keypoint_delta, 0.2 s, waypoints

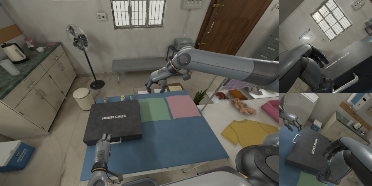R 88 390 398, 0 100 0, -99 0 12, 46, tips 16 16 124, 26 78 125, 6 78 125, -13 41 67. L -173 617 209, -8 79 61, 12 62 -78, 42, tips 17 -18 123, 26 -76 124, 6 -76 124, -13 -40 67. Base. Head -11 46. Camera 774, 0 72 70, 100 0 0

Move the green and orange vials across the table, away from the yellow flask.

R490501520503500492497500508t500500500i500500500m500500500r500499500 L485462537503511474501516488t500500500i500500500m500499500r500500500 B500500500
